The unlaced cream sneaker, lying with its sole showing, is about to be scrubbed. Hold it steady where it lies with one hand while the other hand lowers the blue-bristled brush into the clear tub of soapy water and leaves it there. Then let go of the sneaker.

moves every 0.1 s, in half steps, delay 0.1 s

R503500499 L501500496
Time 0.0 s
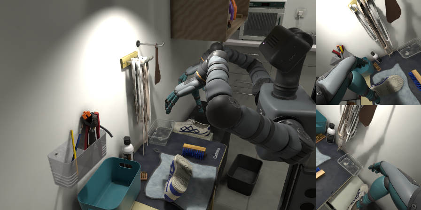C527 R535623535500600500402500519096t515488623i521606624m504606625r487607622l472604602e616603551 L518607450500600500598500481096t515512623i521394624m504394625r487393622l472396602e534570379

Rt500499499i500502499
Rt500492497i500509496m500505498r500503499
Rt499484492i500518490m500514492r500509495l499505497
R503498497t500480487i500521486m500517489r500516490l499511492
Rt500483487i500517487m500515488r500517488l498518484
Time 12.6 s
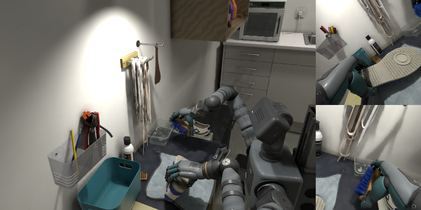C527 R518658499477597504437482576096t503492622i521618617m503613622r484611618l473597606e583629531 L511671427460590516584543468059t515492625i521419626m504416626r487415622l473420609e546653345

R468496533498536512500e486490482
R468498533498536512500e488484476
R468498533495536513500e485486477
R468500533496534511500
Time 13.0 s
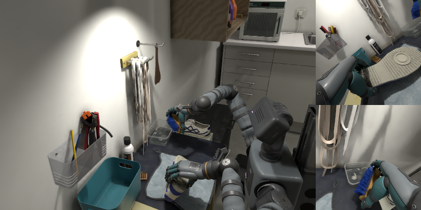C527 R510657507470595508462480590096t503492622i521618617m503613622r484611618l473597606e581626527 L511671427460590516584543468059t515492625i521419626m504416626r487415622l473420609e546653345

R468504533498534512500
R469504531498534512500
R472504528496532509500
R473504526496528509500
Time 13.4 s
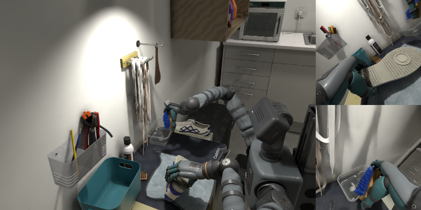C527 R502658514466593514488481597096t503492622i521618617m503613622r484611618l473597606e574626523 L511671427460590516584543468059t515492625i521419626m504416626r487415622l473420609e546653345

R475508527497520507500
R475512527499512504500
R475516525
R479518522
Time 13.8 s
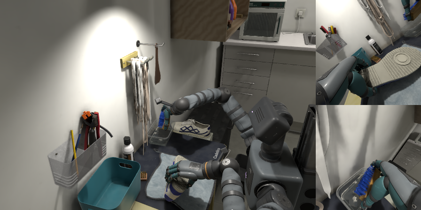C527 R496660520464592517502482598096t503492622i521618617m503613622r484611618l473597606e570628522 L511671427460590516584543468059t515492625i521419626m504416626r487415622l473420609e546653345

R491510513
hold
R503498499
hold
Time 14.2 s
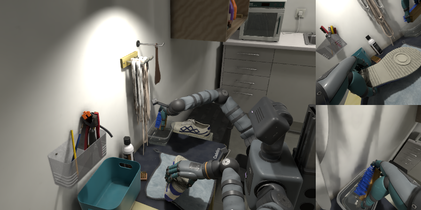C527 R494662523464592517502482598096t503492622i521618617m503613622r484611618l473597606e569629522 L511671427460590516584543468059t515492625i521419626m504416626r487415622l473420609e546653345

R503502499
R502518501 Lt500491499i501503499
R501534503500502500500
R501544503
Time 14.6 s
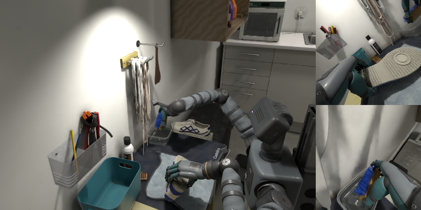C527 R494665523464592517502482598096t503492622i521618617m503613622r484611618l473597606e569631523 L511671427460590516584543468059t515492624i521419625m504416626r487415622l473420609e546653345

R502546501
R502544501
R502540501
R503532499
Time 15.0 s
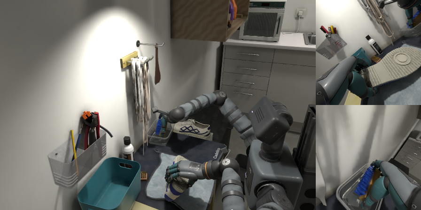C527 R494675523464592518503482598096t503492622i521618617m503613622r484611618l473597606e567634525 L511671427460590516584543468059t515492624i521419625m504416626r487415622l473420609e546653345

R503524499
R502512501
hold
hold
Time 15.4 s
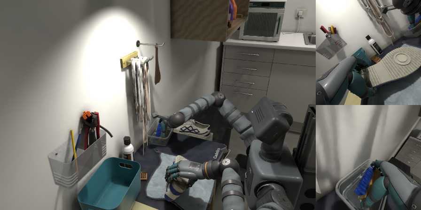C527 R494679523464592518503482598096t503492622i521618617m503613622r484611618l473597606e567635526 L511671427460590516584543468059t515492624i521419625m504416626r487415622l473420609e546653345

R503498499t499503501m500502500r500503499l499507497
Rt499495498m500504499r499506498l499506497
Rt499493497m500504499r499507497l499506497
Rt498494497m501501500
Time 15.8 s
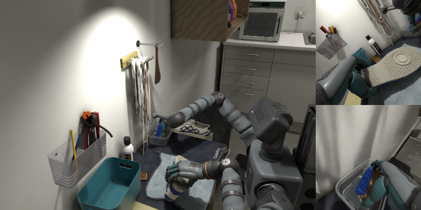C527 R494679523464592517503482598096t503489622i521618617m502617621r484616616l472602603e567635526 L511671427460590516584543468059t515492624i521419625m504416626r487415622l473420609e546653345

Rt500498499m500499501r500499500l500499500
R502500501t501498500m501498502r502497503
Rt502498500r502496504
Rt502497500m501498502r502497503l501498501
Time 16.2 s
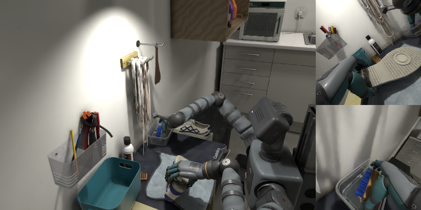C527 R494679523464592518503482598096t502485620i521618617m503617622r484616616l472602603e567635526 L511671427460590516584543468059t515492624i521419625m504416626r487415622l473420609e546653345

Rt502497499l501497502
Rr501499501
Rl500500501
Rt501498500l499502499
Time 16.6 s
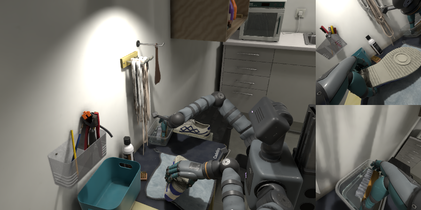C527 R494679523464592518503482598096t505482619i521618617m504615624r486614619l473599605e567635526 L511671427460590516584543468059t515492624i521419625m504416626r487415622l473420609e546653345

R503496499t500499500
R503482499t501501501
R502464501t500498499
R502450501
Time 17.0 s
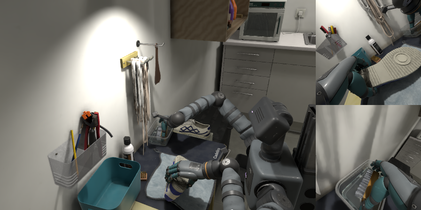C527 R494677523464592517503482598096t505482620i521618617m504615624r486614619l472599605e568634525 L511671427460590516584543468059t515492624i521419625m504416626r487415622l473420609e546653345

R503440499t499499499e506476483
R501438498l500502499
R502442501
R502448501
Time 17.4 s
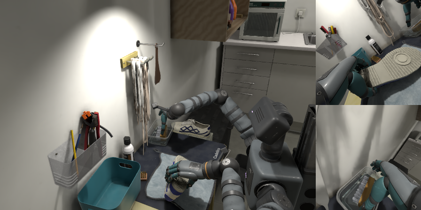C527 R494664523464592517503482598096t505481619i521618617m504615624r486614619l472600604e569629522 L511671427460590516584543468059t515491624i522419625m504416626r487415622l473420609e546653345

R502456501
R502476501t500500501
R502492501
hold
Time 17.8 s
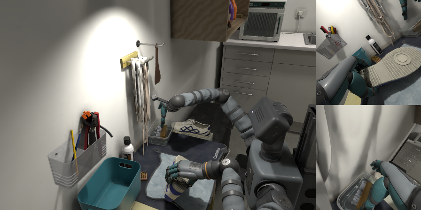C527 R494657523464592517503482598096t505481619i521618617m504615624r486614619l472601604e570628520 L511671427460590516584543468059t515491624i522419625m504416626r487415622l473420609e546653345

Rt500499500
Lt501494500i499503500m500502499
Lt500498500i500501500m500501500
Lt500501500i500499500m500499500r500499500l500499500
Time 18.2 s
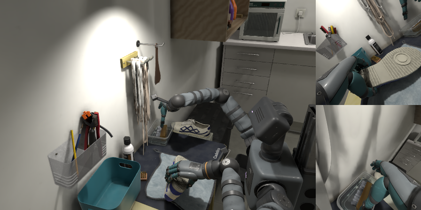C527 R494657523464592518503482598096t505481619i521618617m504615624r486614619l472601604e570628520 L511671427460590516584543468059t515492624i521419625m504416625r487415622l473420609e546653345

Lt500501500i500498500m500499500r500498500l500498500
Lt500502500i500498500m500498500r500497500l500497500
Lt500502500i500497500m500497500r500497500l500497500
Lt500505500i500493500m500494500r500494500l500493500
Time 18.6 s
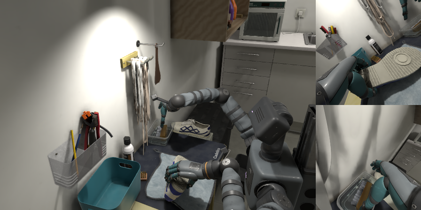C527 R494657523464592518503482598096t505481619i521618617m504615624r486614619l472601604e570628520 L511671427460590516584543468063t515494624i521417625m504415626r487414622l473419609e546653345

Lt500510500i500488500m500490500r500490500l500485497
Lt500513500i500484500m500486500r500486500l500483495
Lt500511500m500488500r500490500l500487495
R503498499 Lr500493500
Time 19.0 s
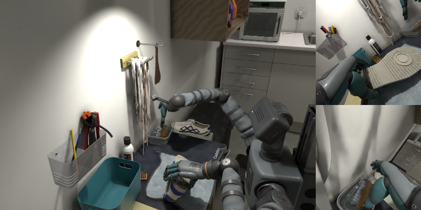C527 R494657523464592518503482598096t505481619i521618617m504615624r486614619l472601604e570628520 L511671427460590516584543468089t515506624i521401625m504402626r487401622l472402605e546653345

Li500498500
L503498499
L508486497
L513470494
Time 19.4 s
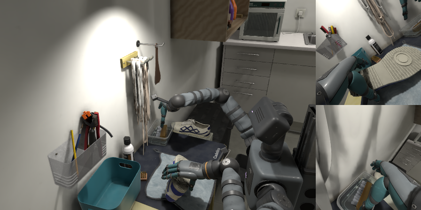C527 R494657523464592517503482598096t505481619i521618617m504615624r486614619l472601604e570628520 L511671426460590516584543468096t515509624i521397625m504397626r487396622l472398604e547652345

L520458493
L524450492
L522446493
L517444496
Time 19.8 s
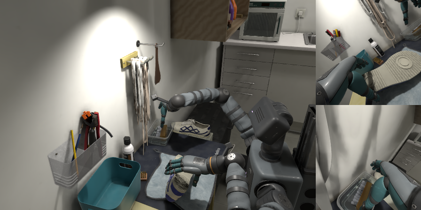C527 R494657523464592518503482598096t505481619i521618617m504615624r486614619l472601604e570628520 L515661425460590516584544468096t515509624i521397625m504397626r487396622l472398604e548648345

L512450496
L508458497
L504474500
hold
